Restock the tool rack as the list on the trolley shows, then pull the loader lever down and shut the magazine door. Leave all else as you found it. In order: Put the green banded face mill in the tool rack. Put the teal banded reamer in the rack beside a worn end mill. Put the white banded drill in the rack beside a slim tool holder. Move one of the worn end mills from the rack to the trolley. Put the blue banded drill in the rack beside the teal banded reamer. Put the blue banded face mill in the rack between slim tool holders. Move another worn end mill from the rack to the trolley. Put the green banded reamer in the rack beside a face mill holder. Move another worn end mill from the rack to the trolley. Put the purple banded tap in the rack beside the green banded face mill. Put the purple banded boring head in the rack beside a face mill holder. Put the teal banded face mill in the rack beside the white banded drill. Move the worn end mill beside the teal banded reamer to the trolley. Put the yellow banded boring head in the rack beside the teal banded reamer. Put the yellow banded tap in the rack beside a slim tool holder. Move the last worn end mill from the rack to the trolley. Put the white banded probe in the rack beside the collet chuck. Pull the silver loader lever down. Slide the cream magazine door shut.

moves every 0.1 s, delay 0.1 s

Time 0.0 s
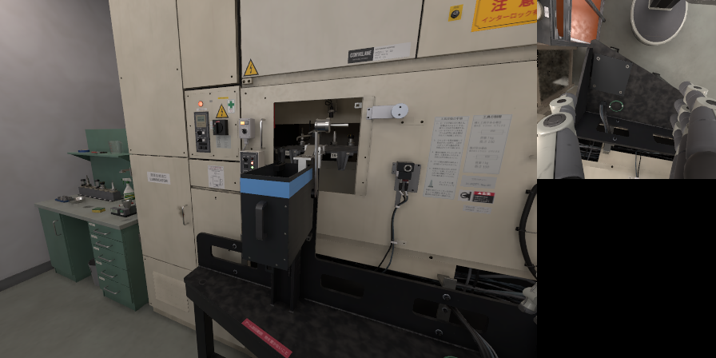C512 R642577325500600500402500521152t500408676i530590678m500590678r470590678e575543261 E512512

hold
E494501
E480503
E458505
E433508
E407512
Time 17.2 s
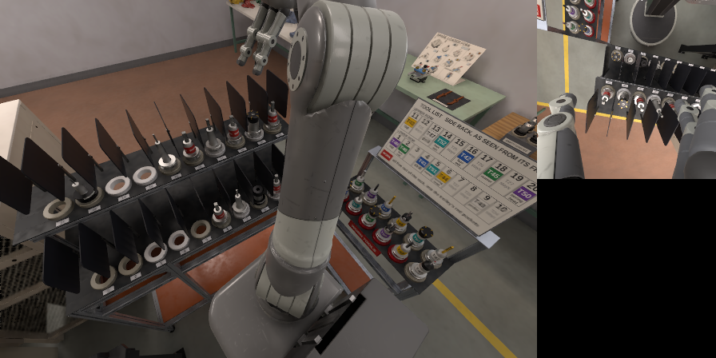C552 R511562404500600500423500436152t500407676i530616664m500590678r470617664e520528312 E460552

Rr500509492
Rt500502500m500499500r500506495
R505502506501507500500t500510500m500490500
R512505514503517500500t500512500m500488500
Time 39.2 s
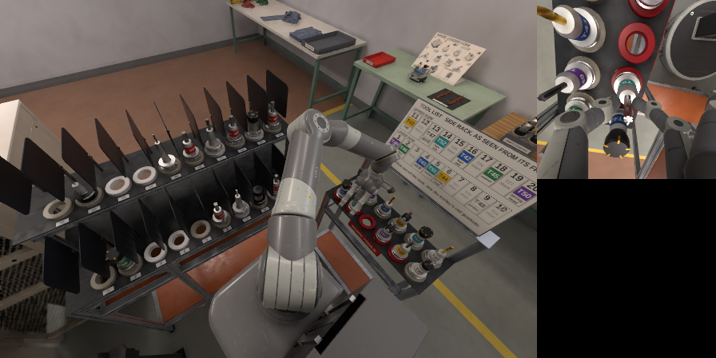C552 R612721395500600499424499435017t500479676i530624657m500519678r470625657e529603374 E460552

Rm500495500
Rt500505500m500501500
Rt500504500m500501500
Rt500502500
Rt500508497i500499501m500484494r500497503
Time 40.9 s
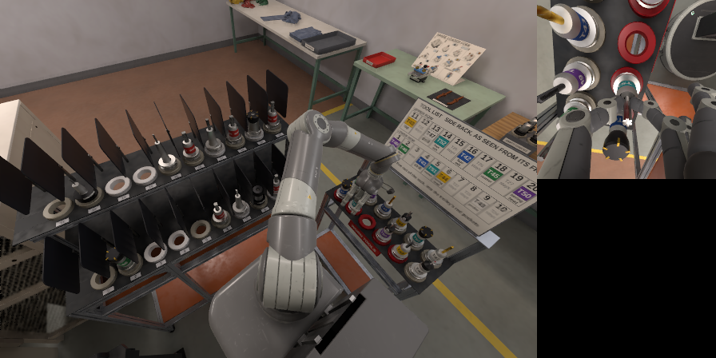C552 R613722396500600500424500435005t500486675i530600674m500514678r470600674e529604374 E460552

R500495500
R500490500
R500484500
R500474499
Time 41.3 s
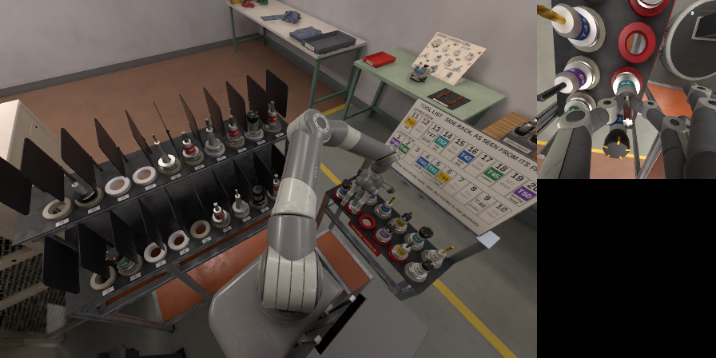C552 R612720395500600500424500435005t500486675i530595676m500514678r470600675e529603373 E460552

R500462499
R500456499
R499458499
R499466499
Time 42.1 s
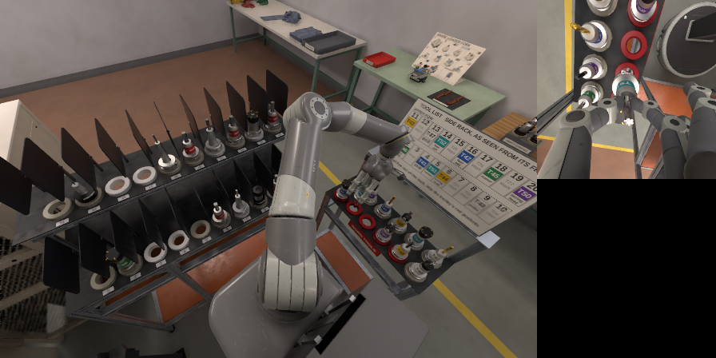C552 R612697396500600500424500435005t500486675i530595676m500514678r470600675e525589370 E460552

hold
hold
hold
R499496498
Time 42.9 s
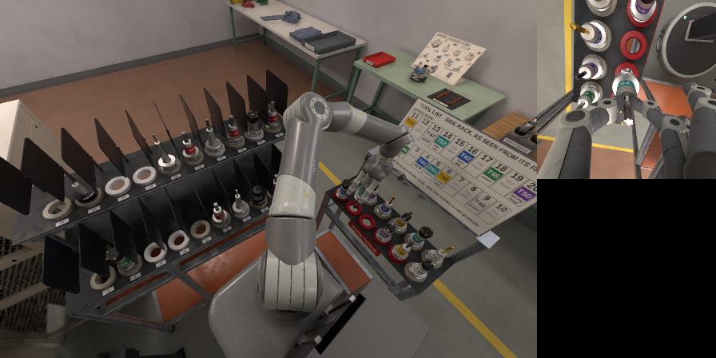C552 R612698395500600500424500435005t500486675i530595676m500514678r470600675e525589370 E460552

R493483496501499500500
R484479490501496500500
R473478484500493500500
R462476479499490500500
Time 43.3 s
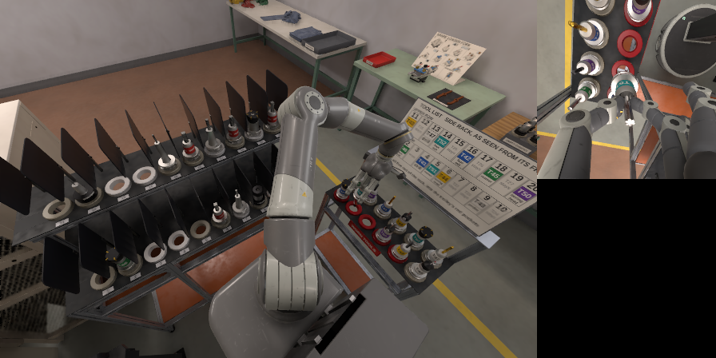C552 R607692392500600501427501432005t500486675i530595676m500514678r470600675e521584369 E460552

R453474476499488500500e455473488
R448472475500487500500e450471483
R444471476500486500500e450470477
R443471478499486500500e451469471
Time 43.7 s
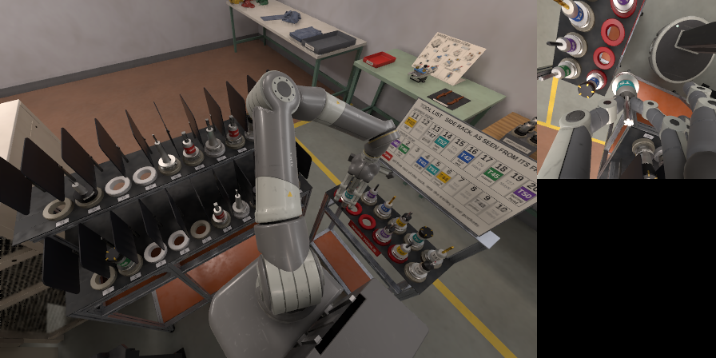C552 R587682382501600501441501420005t500486675i530595676m500514678r470600675e502572364 E460552

R443472480499487501500e452470466
R443473482499487501500e455473462
R445473484499487500500e457475458
R448474486499488500500e460479456
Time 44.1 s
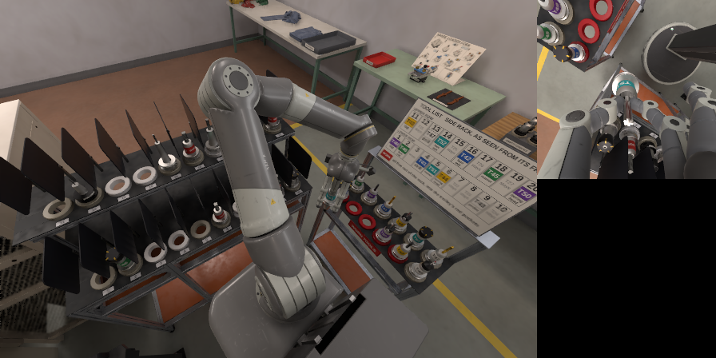C552 R562672374500600501458501409005t500486675i530595676m500514678r470600675e480559349 E460552

R450476487499490501500e468478453
R453478487499491501500e474479452
R455479488499491500500e474485452
R455480488499491500500e474491453
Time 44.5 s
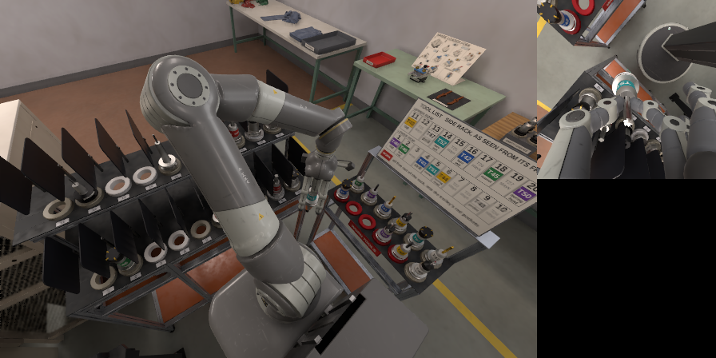C552 R541663368500600501473501404005t500486675i530595676m500514678r470600675e464550329 E460552

R454482489499490500500e476494453
R452485488499488500500e471503455
R450489487500485500500e471507453
R449492485500485500500e477505449
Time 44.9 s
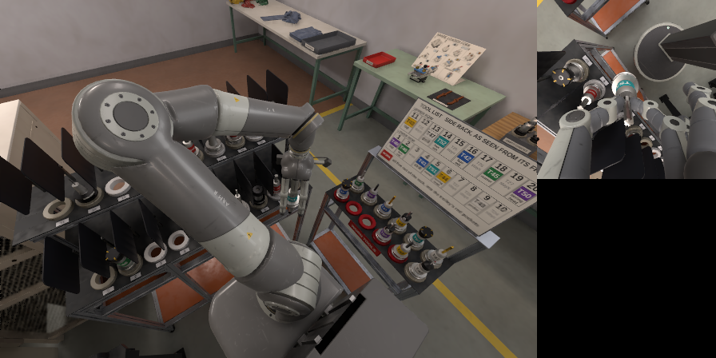C552 R520657363501600500489500401005t500486675i530595676m500514678r470600675e452548308 E460552

R449495481500486501500
R451496478500487501500
R451496477499488501500
R450496475499489500500
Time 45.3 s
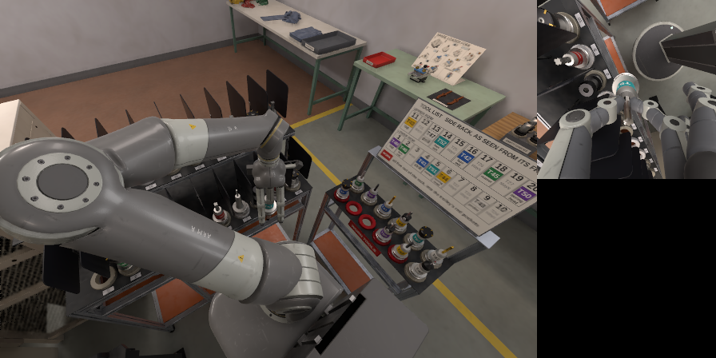C552 R498657354500600501510501401005t500486675i530595676m500514678r470600675e443550284 E460552

R450497473500490500500
R449496470500489501500
R446496468499488501500
R444496468499487501500
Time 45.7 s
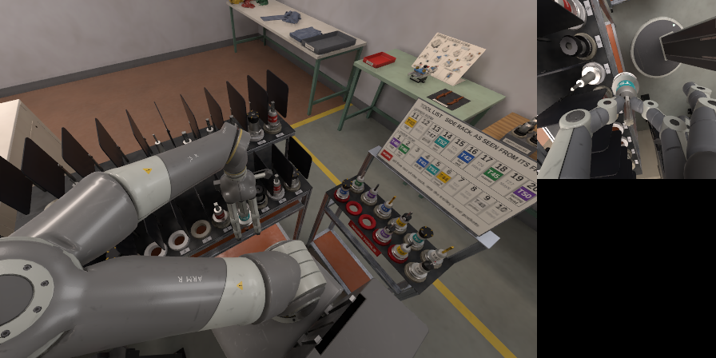C552 R476657342501600501527500404005t500486675i530595676m500514678r470600675e442555258 E460552

R444496470500486501500
R446496476500486501500
R449496489499488501500
R453496506499491501500
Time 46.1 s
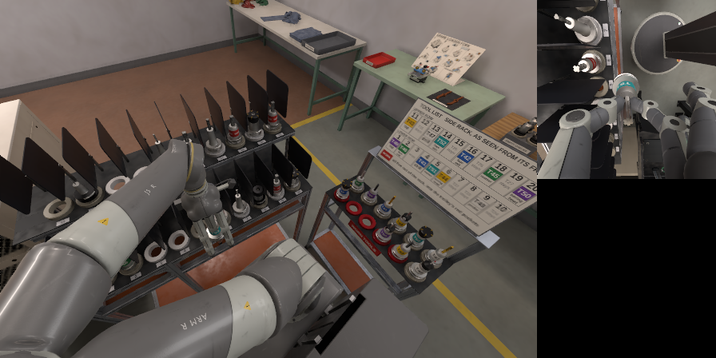C552 R452657330501600501546500411005t500486675i530595676m500514678r470600675e449559237 E460552

R457496524500495501500
R462497535
R471498537
R480503533
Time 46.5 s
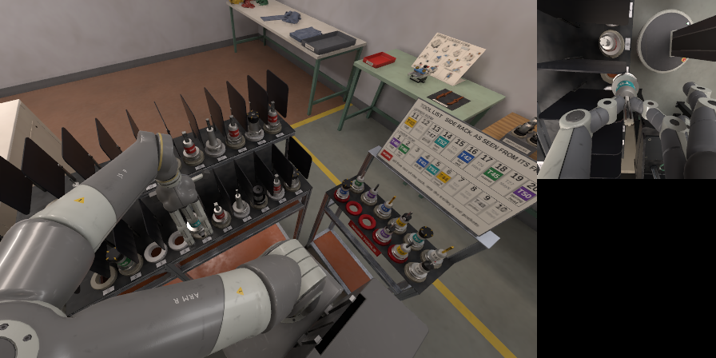C552 R434658340501600500551499414005t500486675i530595676m500514678r470600675e444559244 E460552

R488513523
R493522514e483515517
R497529507
R499533503
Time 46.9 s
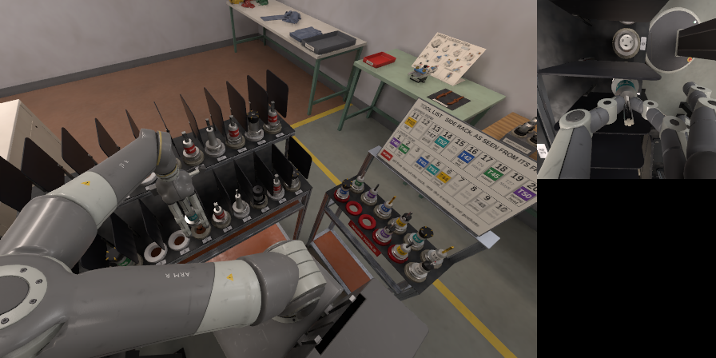C552 R429666349500600500551499414005t500486675i530595676m500514678r470600675e436563255 E460552

R501532501
R501528500
R501520500
R501513500
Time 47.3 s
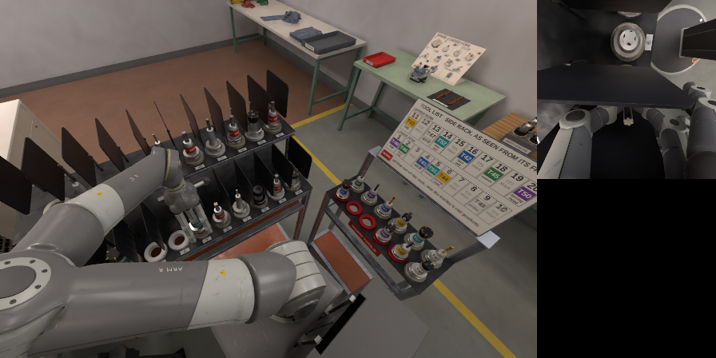C552 R429681349500600500551500414005t500486675i530595676m500514678r470600675e430570259 E460552

R501509501
R501509500t500515493m500476488
R500503500t500503499m500496499
Rt500499500m500501500
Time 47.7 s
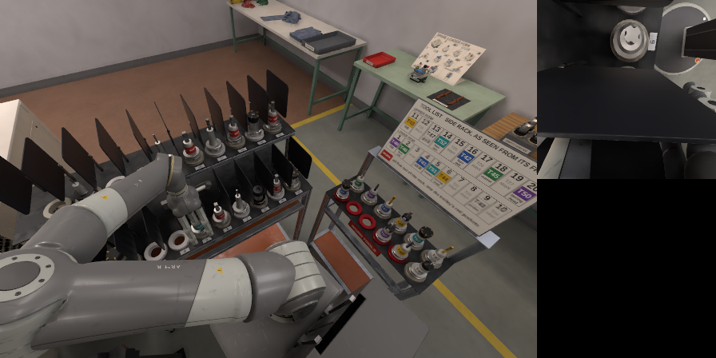C552 R429686349500600500551500414005t500485675i530595676m500514677r470600675e428573261 E460552

Rt500498500m500503500
Rt500497500m500504500
Rt500494500i500505497m500506500r500505497
Rt500492500i500517491m500506500r500514491
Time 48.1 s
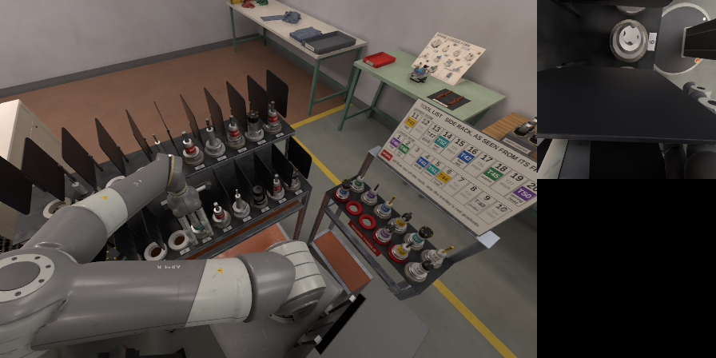C552 R429686349500600500551500414012t500482676i530595676m500517678r470600675e428573260 E460552

Rt500492500i500520488r500515491
Rt500496500i500516490r500515490
R500499500i500513490r500512490
R500492500i500510492m500501500r500509493
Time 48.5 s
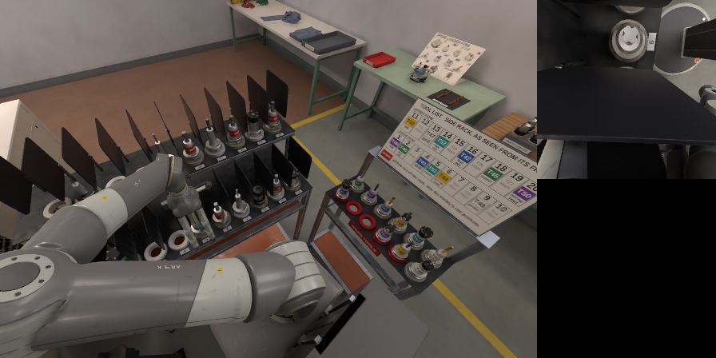C552 R429686349500600500551500414024t500475676i530615665m500522678r470616664e428573260 E460552

R500483500i500508494r500506494e505494495
R500469500r500504497e510487492
R501455500i500502498r500502498e515480491
R505446502e519475492
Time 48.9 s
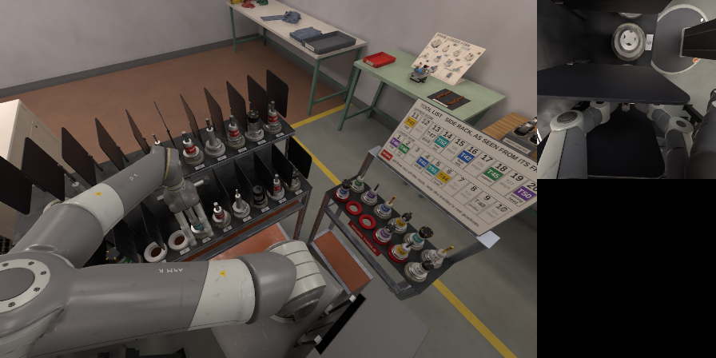C552 R429676349500600501551501414025t500474676i530624657m500523678r470624657e431569258 E460552

R511445504e520475495
R524456510499502499500e515480503
R538470517499504499500e508486513
R550485523499505500500
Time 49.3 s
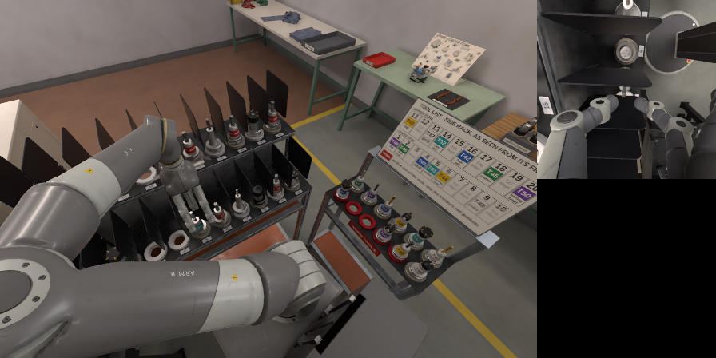C552 R436655352500600500550500413025t500474676i530624657m500523678r470624657e438559256 E460552

R558495526500506500500
R562499527500506499500
R561500526500505499500
R561500526500505499500
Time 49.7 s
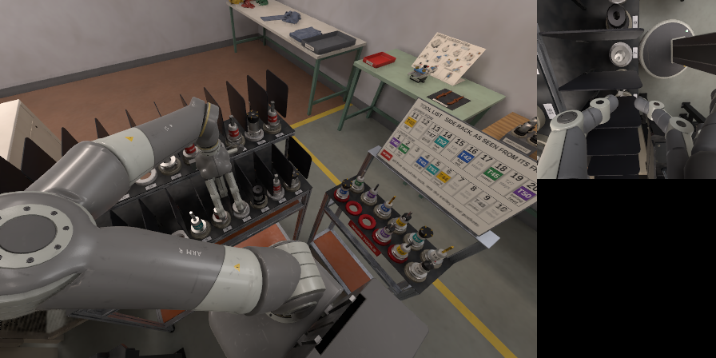C552 R461652363500600500542500409025t500474676i530624657m500523678r470624657e439555269 E460552

R562500526501506499500e501499547
R562500526501506499500e504500550
R562500525501505499500e510499552
R563500523501505499500e515499552
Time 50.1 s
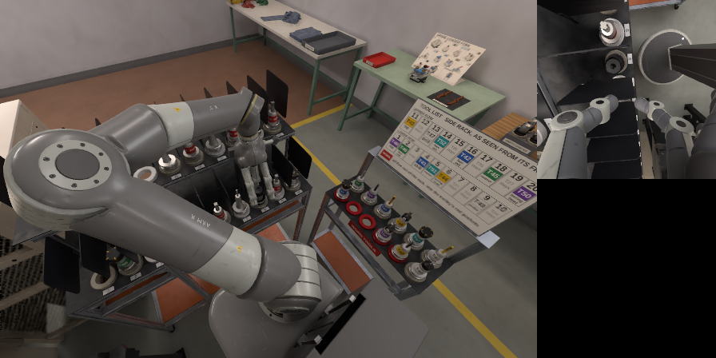C552 R488653374499600500535500406025t500474676i530624657m500523678r470624657e441553290 E460552

R564500520501505499500e518500551
R565499515501506499500
R566500509500506499500
R566500500500507499500t500501500
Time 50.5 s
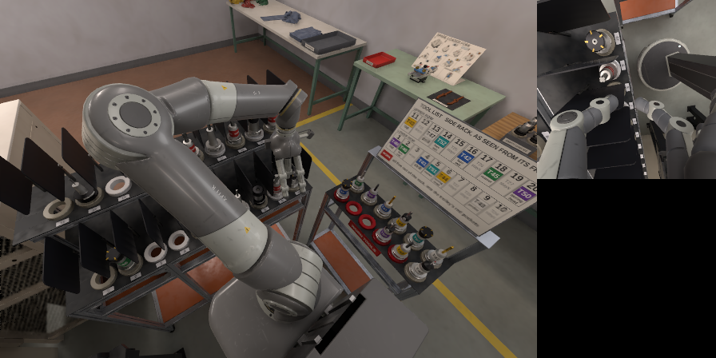C552 R516652382499600500527500404025t500474676i530624657m500523678r470624657e449552313 E460552

R566501491501507499500
R564504483501507499500
R563508479501507499500
R562512480500506499500e533506534
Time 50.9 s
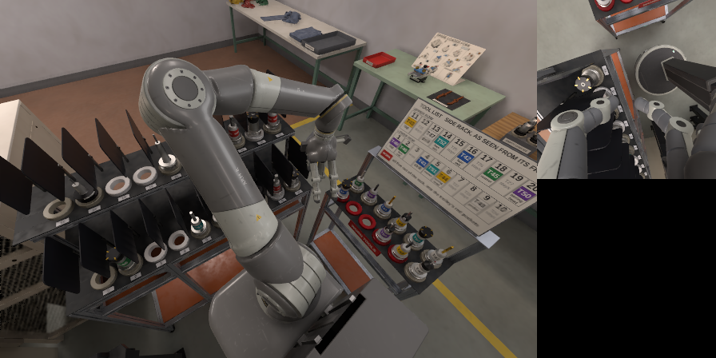C552 R545654377499600500518500402025t500475676i530624657m500523678r470624657e463551329 E460552

R562515480500506499500e537509535
R561517480500505498500e542509534
R561518479500505498500e546510532
R561520479500505499500e550514531
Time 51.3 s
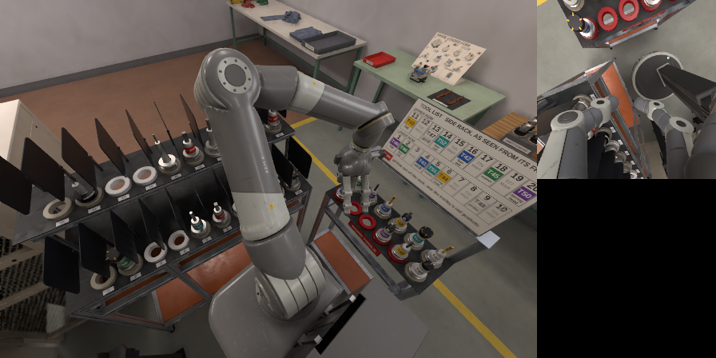C552 R572660368499600500510500400024t500475676i530624657m500523678r470624657e481553344 E460552

R561522480500505499500
R560522480501505499500
R559522480501506499500
R560522479500506499500
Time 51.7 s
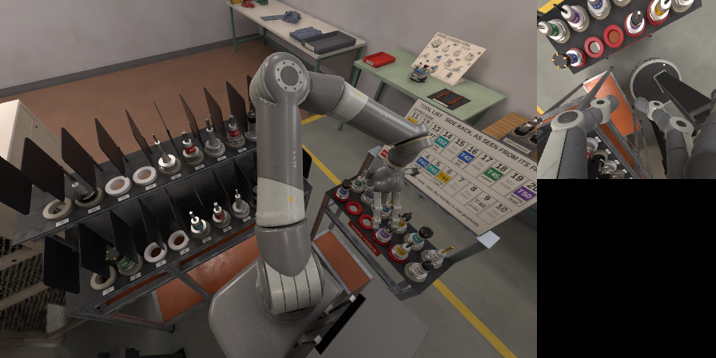C552 R598670359499600500502500400024t500475676i530624657m500523678r470624657e505559355 E460552

R560522480500506498500m500499500
R560522480500505498500e556527507
R560522480500505499500e557529503
R560523480501506499500e558529497
